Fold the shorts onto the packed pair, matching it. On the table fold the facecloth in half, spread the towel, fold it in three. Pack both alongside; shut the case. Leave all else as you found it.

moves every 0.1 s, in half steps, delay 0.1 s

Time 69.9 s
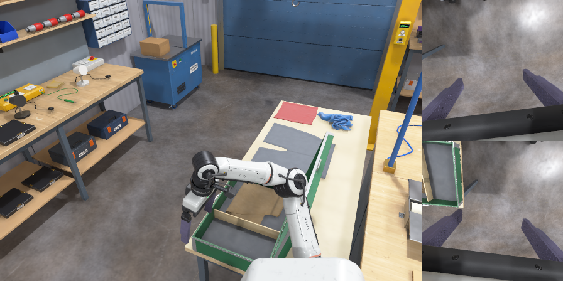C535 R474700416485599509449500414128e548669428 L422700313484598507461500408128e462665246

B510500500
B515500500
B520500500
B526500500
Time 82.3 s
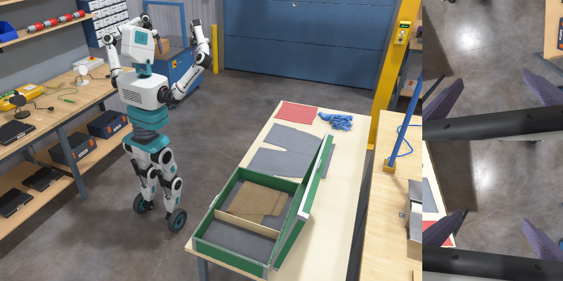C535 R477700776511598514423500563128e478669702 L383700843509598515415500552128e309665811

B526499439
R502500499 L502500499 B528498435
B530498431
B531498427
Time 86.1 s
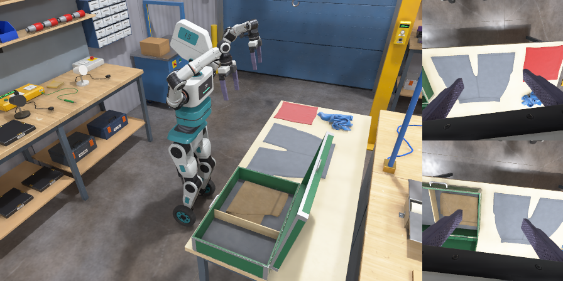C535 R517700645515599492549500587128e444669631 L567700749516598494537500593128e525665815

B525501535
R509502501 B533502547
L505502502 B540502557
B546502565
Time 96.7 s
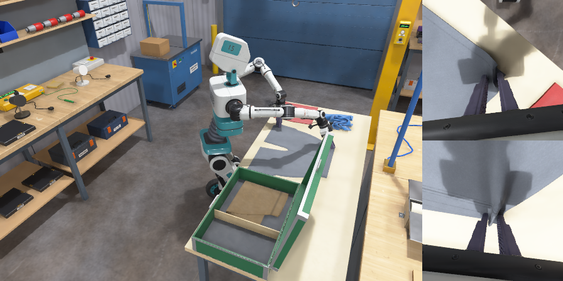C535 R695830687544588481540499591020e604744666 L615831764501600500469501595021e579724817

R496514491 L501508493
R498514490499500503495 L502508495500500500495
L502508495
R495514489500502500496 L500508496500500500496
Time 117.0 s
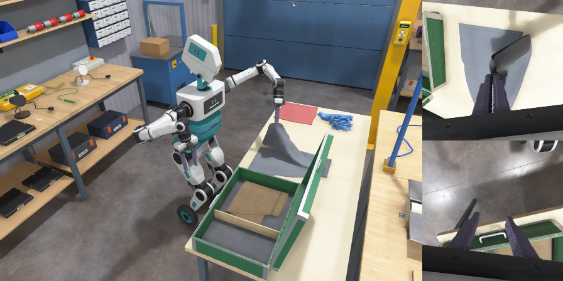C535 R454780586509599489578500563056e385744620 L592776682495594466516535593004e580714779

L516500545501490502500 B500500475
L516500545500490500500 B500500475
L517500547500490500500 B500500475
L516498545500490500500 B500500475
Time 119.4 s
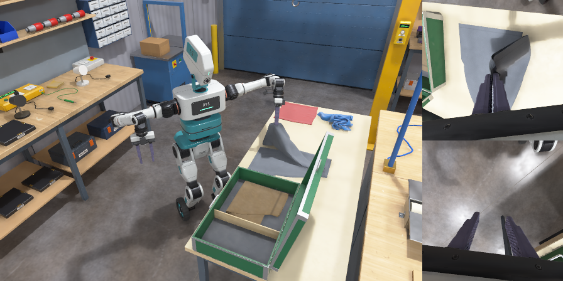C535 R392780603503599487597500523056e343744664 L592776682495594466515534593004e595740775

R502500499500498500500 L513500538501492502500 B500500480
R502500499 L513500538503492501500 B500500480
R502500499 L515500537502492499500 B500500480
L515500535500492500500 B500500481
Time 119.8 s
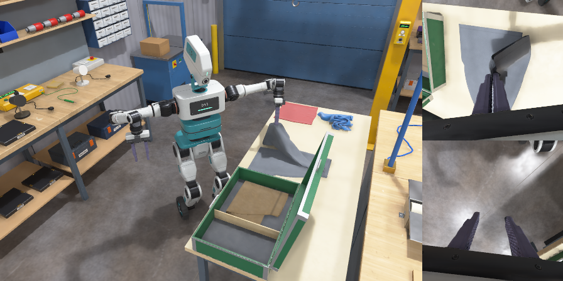C535 R383780608503599487599500517056e339744672 L592776682494594466515534593004e596747772

R501500497 L513500536500492500500e492538516 B500500482
R503500497 L513500536500492500500e492538512 B500500482
L512500534500492500500 B500500482
L511500532502492499500 B500500483
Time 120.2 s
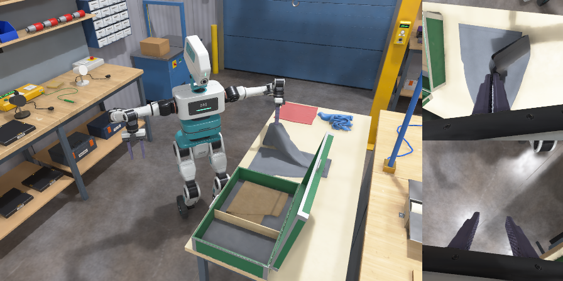C535 R376780613502599486599500511056e336745678 L592776683495594466515535593004e596755768

R502500499 L511500532502494499500 B500500484
R504500498500498500500 L513500531500494500500 B500500485
R504500498 L512500530500494500500 B500500485
R504500498 L510500528500494500500 B500500486
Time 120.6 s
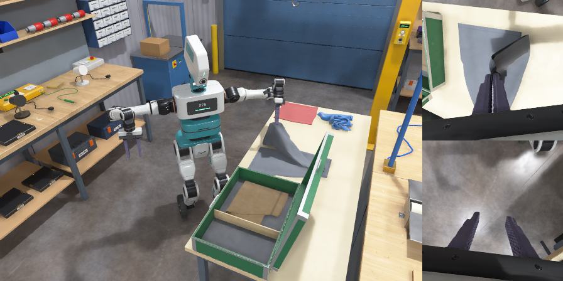C535 R371780617501599486600500507056e333744684 L592776683495594466515534593004e596761764

L509500527502494499500e493512516 B500500486
R501500497 L511500526503494501500e493506520 B500500487
L508500525501494502500e491504521 B500500488
R504500498 L508500525500494500500e490504524 B500500489
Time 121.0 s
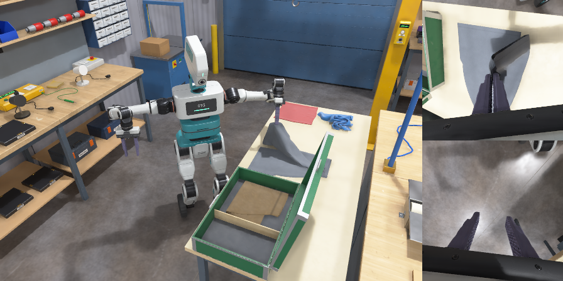C535 R366780620501599486600500503056e331745689 L592776684495594466514534593004e595764762

R504500498 L507500523e492502518 B500500489
R503500497500498500500 L508500520500496500500e492502518 B500500489
L508500518500494500500e492502518 B500500490
R502500499 L506498519e493502516 B500500492
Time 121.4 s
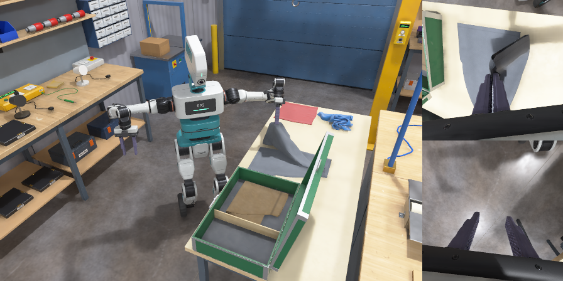C535 R363780623500599486600500500056e330745693 L592776684495594466514534593004e594764762

R504500498 L506498519500496500500e494502511 B500500493
R505500496 L507500517e494504511 B500500493
L505500513500496500500e495502513 B500500493
L505500511e496500510 B500500494
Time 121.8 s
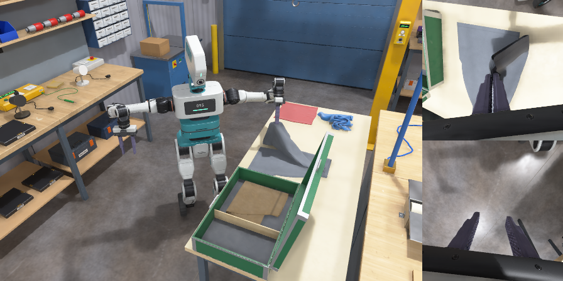C535 R361780625500599486600500498056e329745695 L593776685495594466513534593004e593765762

R502500499500498500500 L505500511500498500500e496502510 B500500495
R505500496 L505500511500498500500 B500500496
L504500509500498500500 B500500497
R503500497 L503498507
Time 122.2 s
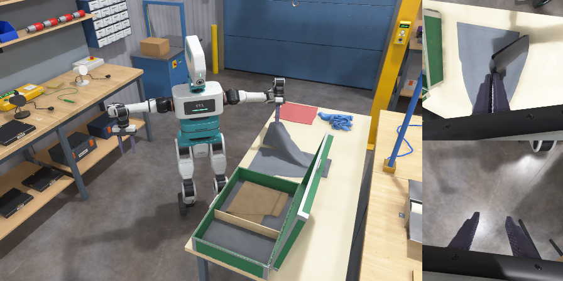C535 R360780626500599486600500497056e329745696 L593776686495594466513534593004e593766762

L501498508500498500500 B500500499
R502500499 L500500506
R502500499500498500500 L502500506
R503500497 L502500506 B501500501
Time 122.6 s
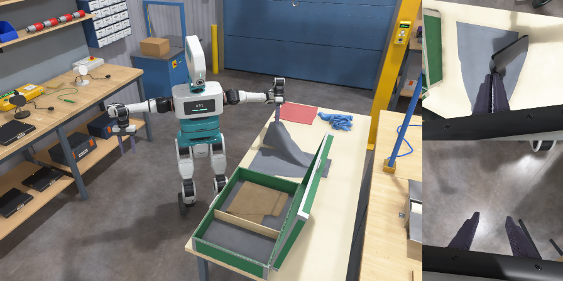C535 R360780626500599486600500497056e329745696 L593776687496594466512535593004e592766762

R503500497 L500500504 B502500502
R505500496 L499500503 B502500504
R505500496 L496500502 B503500506
R505500496500498500500 L496500502 B504500507
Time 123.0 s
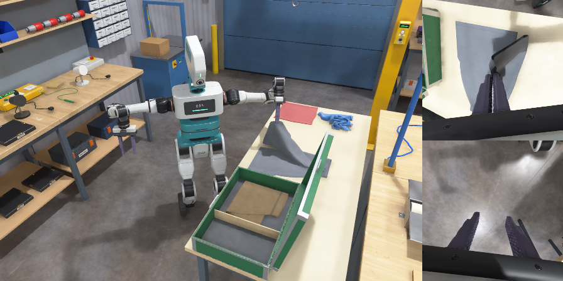C535 R361780624500599486600500498056e329745694 L594776688496594466512534593004e592767763

R504500494 L496500500500502500500 B505500508
R504500494 L494500496500504500500 B505500509
R503500497 L492498497 B505500510
R504500498500498500500 L492498497500504500500 B506500511
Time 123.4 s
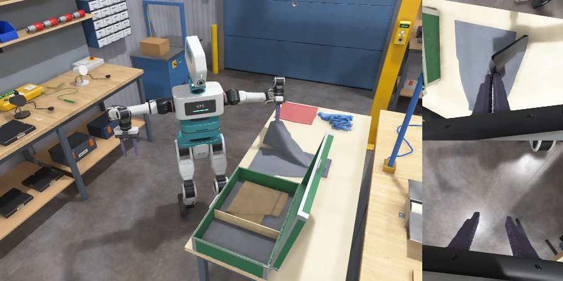C535 R366780619501599486600500502056e331745687 L594776689496594466511534593004e592767764

R505500496 L491500495500504500500 B507500513
R507500495 L489502494500504500500 B508500514
R507500495 L489500494500506500500 B509500515
R506500498498498501500 L489498494500506500500 B509500516
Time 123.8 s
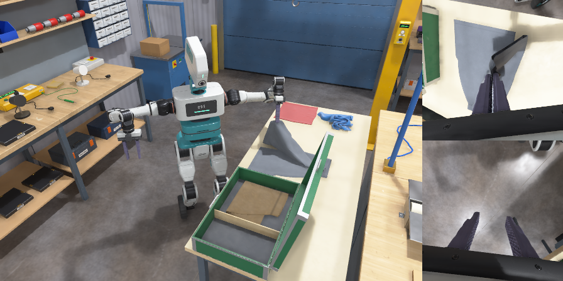C535 R372780611501599487600500506056e334746678 L594776690497594466510534593004e591766766

R503500497 L488500492500506500500 B509500517
R503500497 L485500491500506500500 B510500518
L485500489501506502500 B511501519
R504502498 L486500486501508502500 B511501520
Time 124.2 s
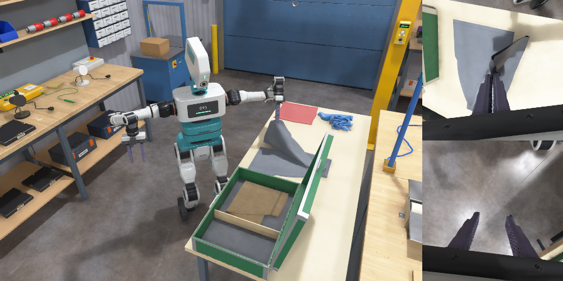C535 R380780602502599486599500512056e338746666 L594776691497594466509534593004e591765767

R506500498 L486500486500508500500 B511500521
R504500498500498500500 L482498488498508501500 B512500521
R501500497 L481498484498508501500 B513500522
L482500483500508500500 B513500522
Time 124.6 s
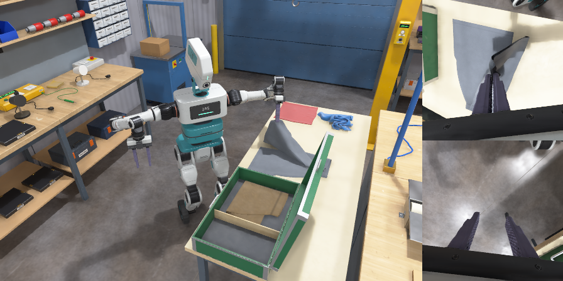C535 R390780592503599486598500519056e344746653 L595776692497594466509534594004e591763769

R504500498 L483500485500508500500 B512500523
L481498486500510500500 B513501524
R502500499 L481500484500510500500 B513501524
R504500498 L482502482500510500500 B514500524
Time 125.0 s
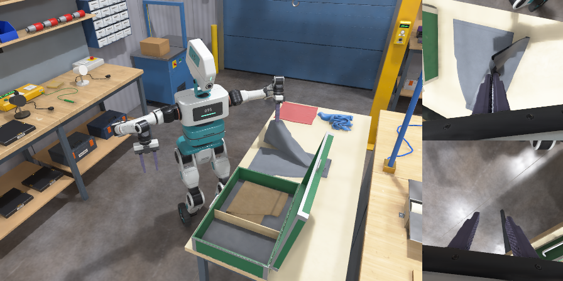C535 R402780581504599486596500526056e351746639 L595776692497594466508534594004e590761771

L480500482500510500500 B514500524
R500500500500498500500 L477498481498510501500 B514500525
L480500482498510501500 B513500525
L480500482500510500500 B513500525
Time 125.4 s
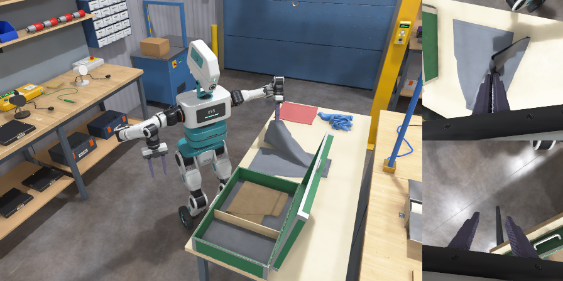C535 R415780571505599487594500534056e360746624 L594776692497594466508534594004e590759773

L479498481500510500500 B514501524
L481498480500510500500 B514501524
L483500481501510502500 B514500524
L480500482499510503500 B513500524
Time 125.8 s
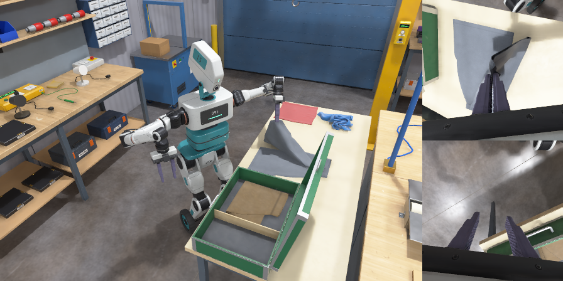C535 R429780562506599487591500541056e370746611 L594776691498594466509534594004e590757775

L479500481498508501500 B513500524
L482500482500508500500 B513500523
R498500501 L482500482500510500500 B513500523
R497500499500502500500 L482498482500510500500 B512501522
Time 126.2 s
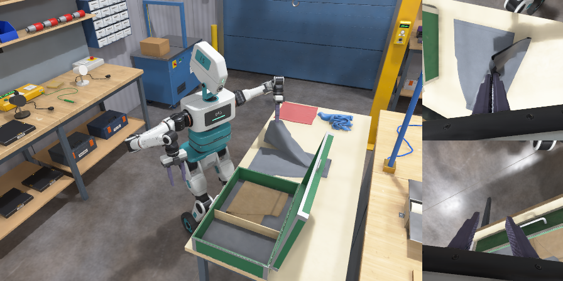C535 R442780555507599488588500548056e380746599 L594776691497594466508534594004e590754777

R498500501 L482498482500510500500 B512501522
R498500501 L484500483498508501500 B511500521
R496500500 L483500481498508501500 B511500520
R494500500 L482498482500508500500 B511500519
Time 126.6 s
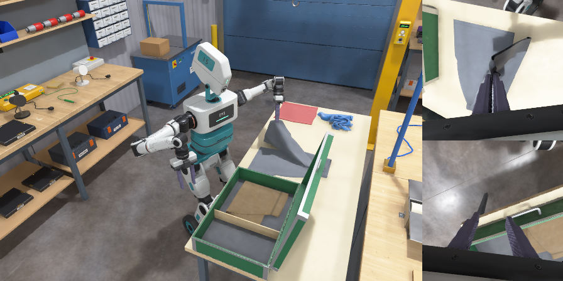C535 R455780549507599488585500553056e390746589 L594776691497594466508534594004e590751778

R496500502 L484500483500508500500 B511500518
R498500501 L487500484500508500500 B510500518
R496500502 L488498486500508500500 B509500517
R496500502500502500500 L488498486500508500500 B508500516
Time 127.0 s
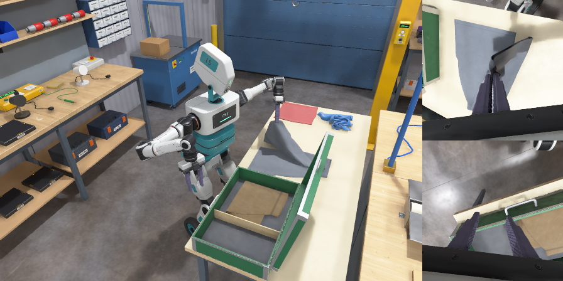C535 R465780544508599489582500558056e399746581 L594776690497594466509534594004e591749778

R494500500 L488500486498508501500 B508500514
R494500500 L488500486498506501500 B508500513
R494500500 L490500487500506500500 B507500512
R496500500500502500500 L491500489 B506500511
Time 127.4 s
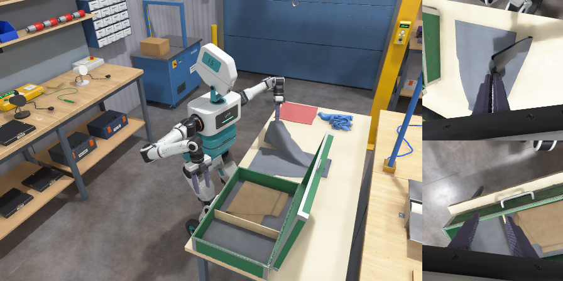C535 R473780541508599489580500560056e406746576 L594776689497594466510535593004e591747779

R496500502 L492498490500504500500 B505500510
R494500502 L494498490500504500500 B505500509
R494500500 L495500489500504500500 B504500507
R494500500500502500500 L496500491500504500500 B503500506
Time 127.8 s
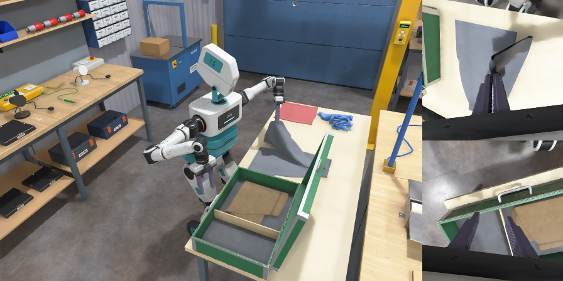C535 R479780539508599489578500562056e410745572 L594776688497594466510534593004e592745779

R494500500 L495500493500504500500 B503500505
R494498500 L496500495 B502500503
R493500499 L500500494498502501500 B501500502
R492500501500502500500 L500498494
